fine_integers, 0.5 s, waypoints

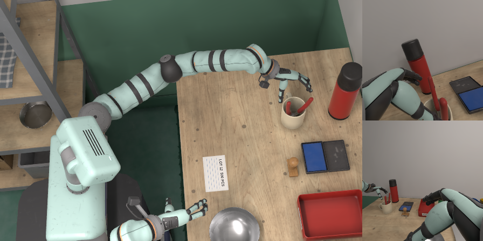R 373 -106 334, 26 71 -65, 96 -23 14, 81, tips 13 -10 103, 18 89 104, 3 90 105. L 737 275 171, 20 -42 -88, -97 -24 -10, 81, tips 13 9 104, 18 -91 103, 3 -88 106. Camera 457 -588 1719, -5 46 -88, 99 -7 -9
37261,-10585,33377,-19338,-16327,-10131,8060,1259,-1032,10331,1784,8896,10429,338,8961,10529,73665,27515,17123,22311,-17847,6339,8060,1260,886,10371,1772,-9113,10303,297,-8801,10576

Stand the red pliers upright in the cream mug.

37230,-10578,33387,-19337,-16331,-10143,8060,1258,-1031,10331,1785,8896,10429,337,8961,10529,72563,29660,24720,22313,-17852,6326,8060,1253,1087,10347,1756,-8894,10477,304,-8959,10559
